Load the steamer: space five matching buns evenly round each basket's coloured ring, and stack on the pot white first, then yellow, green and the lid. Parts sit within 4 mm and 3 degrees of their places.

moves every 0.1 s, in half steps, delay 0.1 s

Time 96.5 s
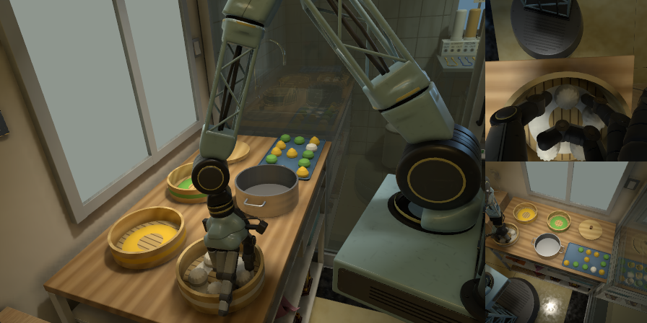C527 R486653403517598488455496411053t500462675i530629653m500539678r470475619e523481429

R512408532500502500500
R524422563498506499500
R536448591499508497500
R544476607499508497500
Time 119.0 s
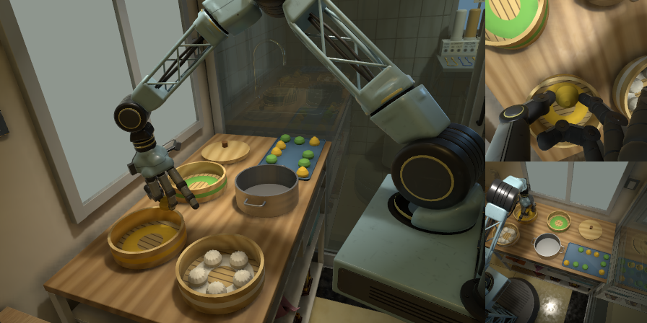C527 R429633459510599504566496425041t500469678i530627655m500533680r470475619e517498455

R495518496
R502506501
R502502501
hold
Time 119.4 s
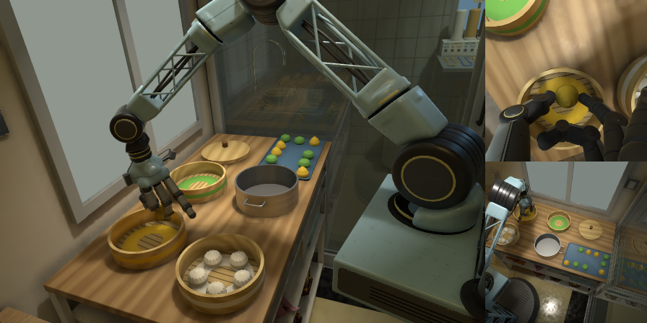C527 R427638457510599504568497427041t500469678i530627655m500533680r470475619e514501456

hold
hold
R499520506t500497498i500501499
R498542510
R498564510t500497498
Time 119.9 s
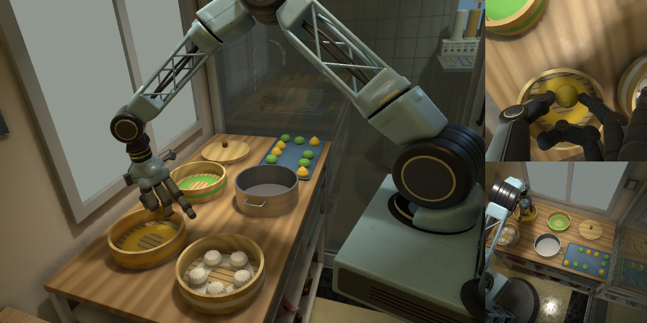C527 R427639457509599504568497427042t500468678i530627654m500533680r470475619e514502456

R498564505t500497498
R499552502t500500498
R499534502t500504498m500494499
R501520503
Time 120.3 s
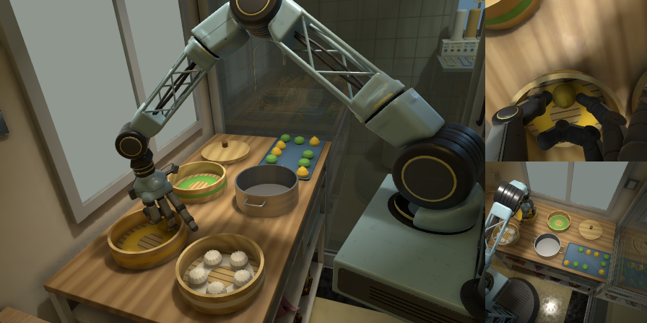C527 R426651459510599504568496427043t500462676i530628654m500528680r470475619e509509458

R500512500
R500504500
hold
hold
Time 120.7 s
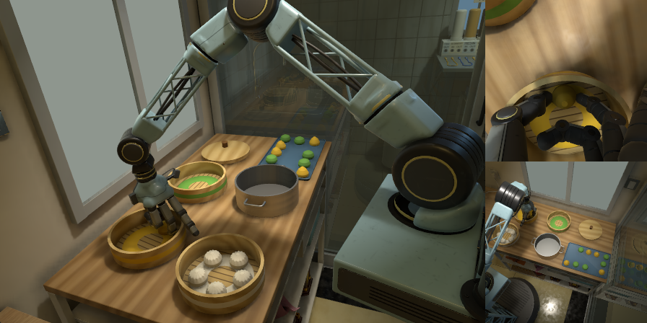C527 R426655459509599504568497427042t500463675i530628654m500528680r470475619e508510459

hold
Rt500498501m500505500
Rt500496501
Rt500495501
Rt500498501m500504500
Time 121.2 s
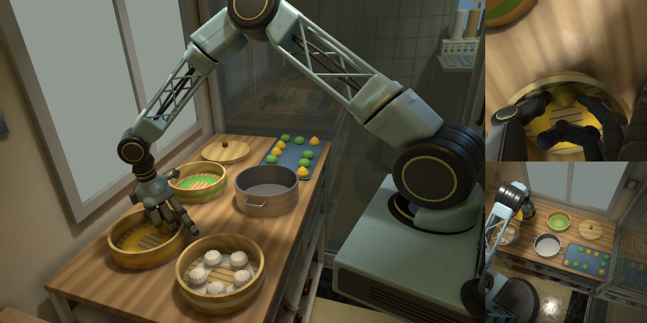C527 R426654459509599504568497427048t500461676i530628654m500532680r470475619e508510459

Rt500501500m500503499
Rm500503499
Rm500503499
Rm500503499
hold
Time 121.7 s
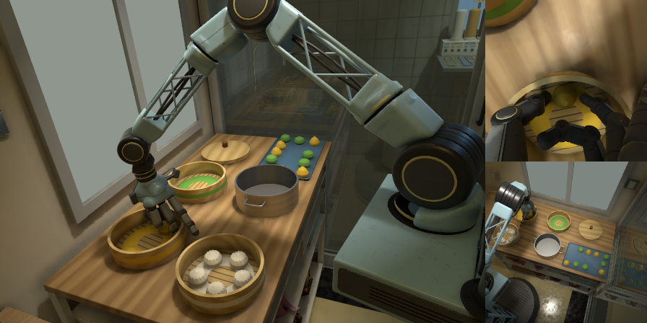C527 R426654459509599504568497427053t500461676i530628654m500537679r470475619e508510459

hold
R503500497m500501500
R506500496
R507498494
R504498495
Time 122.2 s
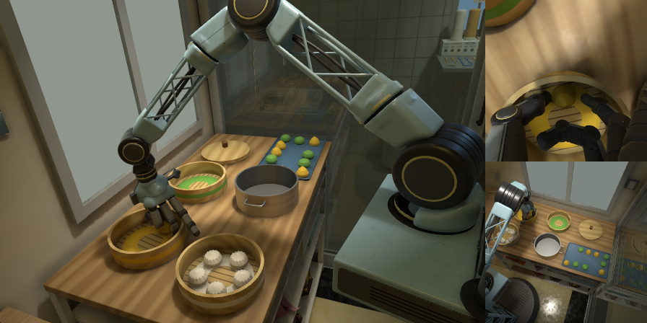C527 R427654458509599504568497427054t500461676i530628654m500538678r470475619e508510459

R502500496501500498500
hold
R498500504
R496500505
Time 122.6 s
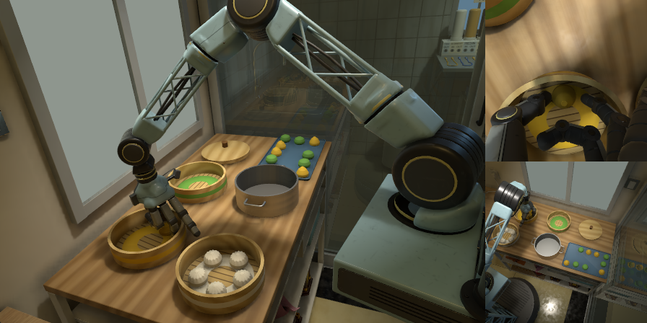C527 R427654458510599505568496427054t500461676i530628654m500538678r470475619e508510458

R496500505
R497500501
hold
hold
hold
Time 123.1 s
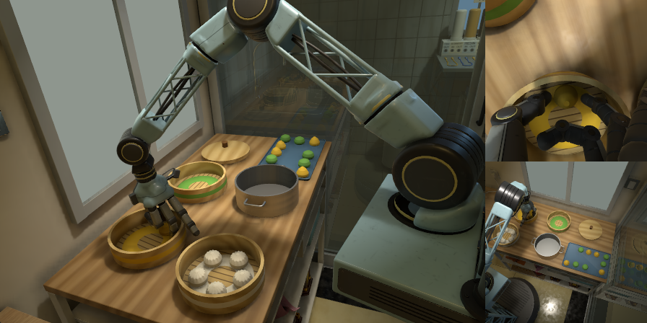C527 R427654458510599505568496427054t500461676i530628654m500538678r470475619e508510458

R500476500
R501448503
R508416512499506502500
R521408527500512500500
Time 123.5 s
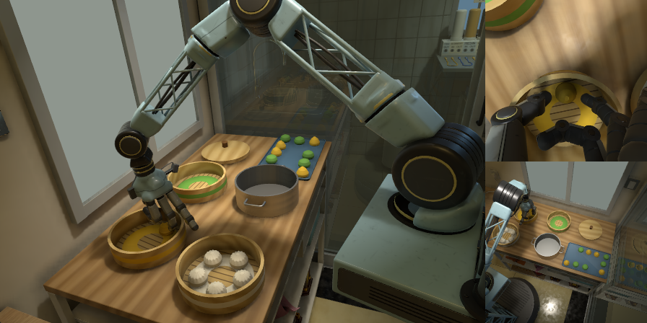C527 R427648459510599505568497427054t500461676i530628654m500538678r470475619e509507458

R539420555500520500500
R558448576500526500500
R568474594498530499500
R571488597498530499500
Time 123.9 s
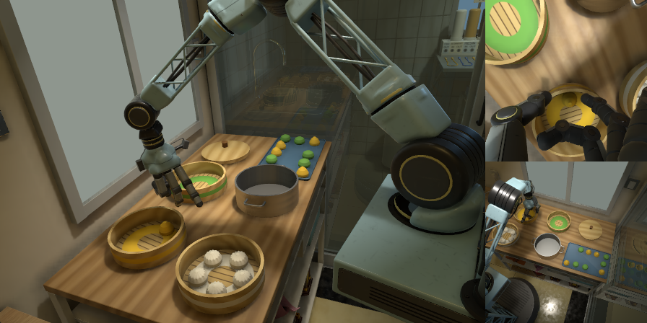C527 R436634470510599503557497418054t500461676i530628654m500538678r470475619e521498458

R570496599501530498500
R572500600501532498500
R572500600500532500500
R572500600500530500500
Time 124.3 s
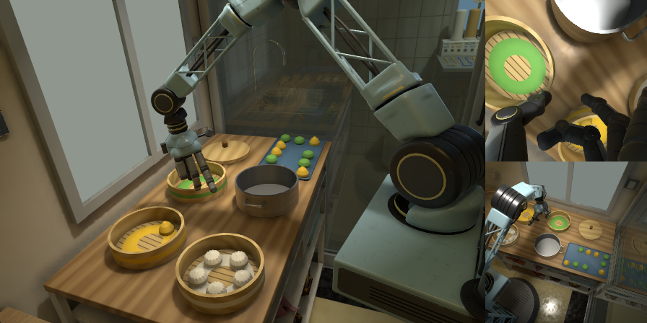C527 R450633490511599501537497407054t500461676i530628654m500538678r470475619e531495464

R572500598500530500500
R571500597500530500500
R572500598500530500500
R572500598501530498500
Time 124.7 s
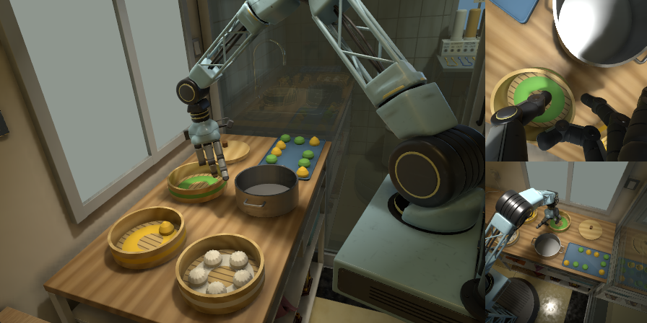C527 R464633510510599498517496401054t500461676i530628654m500538678r470475619e539495470

R572500598501530498500
R571500597500530500500
R571500597500530500500
R572502598500530500500
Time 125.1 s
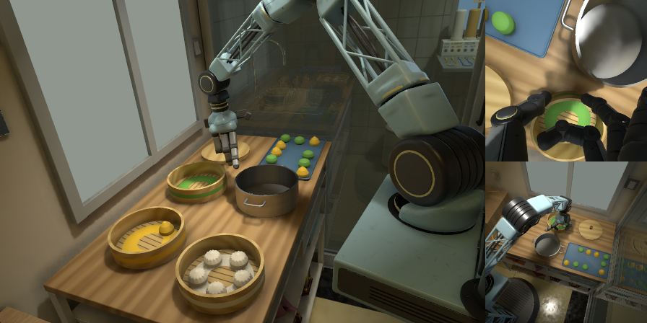C527 R479633530510599496495496400054t500461676i530628654m500538678r470475619e547497476

R571500597501530498500
R572500600503530499500
R571500597502530501500
R572500598500530500500
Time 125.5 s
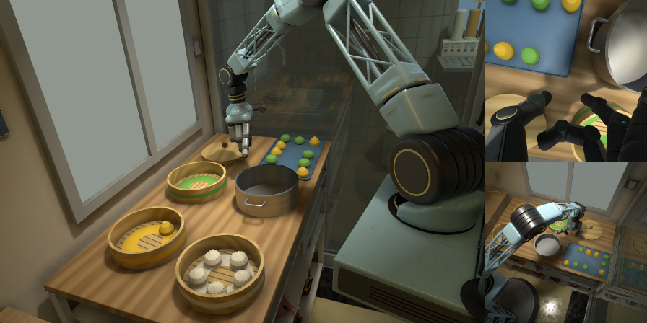C527 R493633550509599494474496403054t500461676i530628654m500538678r470475619e553501483

R572500598500530500500
R571502597501530498500
R571502597503530499500
R571502597502530501500
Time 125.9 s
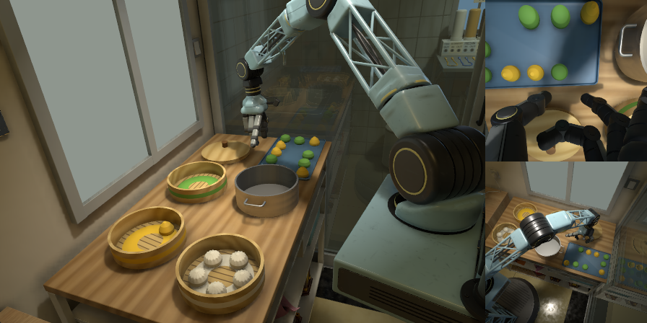C527 R507633570508599491454496411054t500461676i530628654m500538678r470475619e559508491

R573506596502530501500
R571512595500530500500
R565524590501530498500
R558536581503528499500
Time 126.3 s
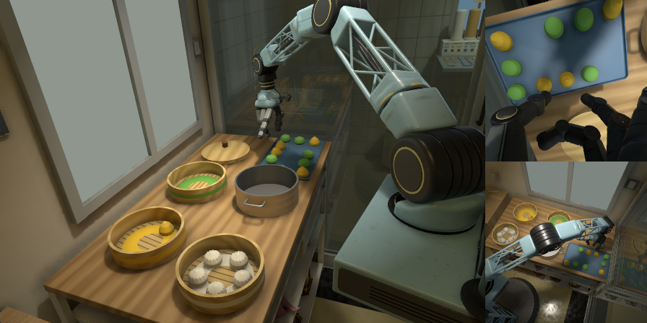C527 R522634590505599490436496423054t500461676i530628654m500538678r470475619e563519500

R539542555502520501500
R522538529502514501500
R509524510
hold
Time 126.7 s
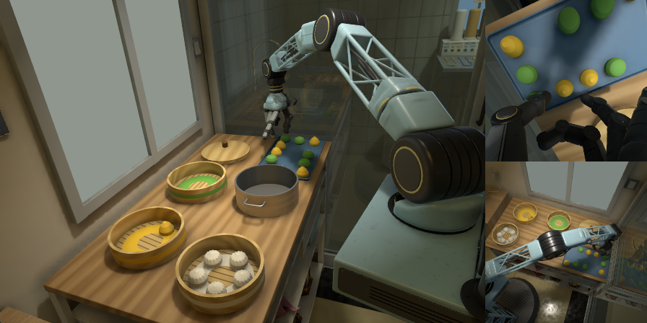C527 R529642600504599489426496433054t500461676i530628654m500538678r470475619e566531507

hold
hold
hold
R497516501i500499501
R499534502
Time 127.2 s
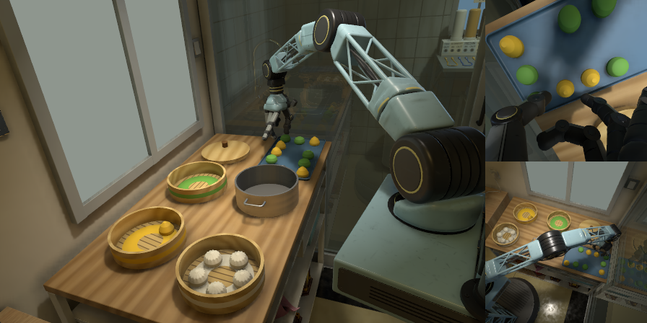C527 R529643600504599490426496433054t500461676i530628654m500538678r470475619e566531507

R499552502
R500554500
R498544499
R500532500
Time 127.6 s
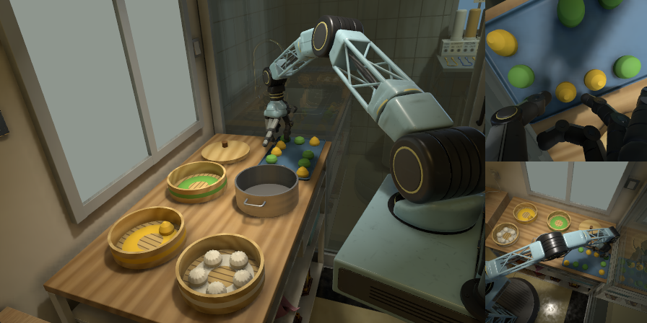C527 R529651600504599490426496433054t500461676i530627654m500538678r470475619e565536509

R500520500
R501512498
hold
Rt500501499
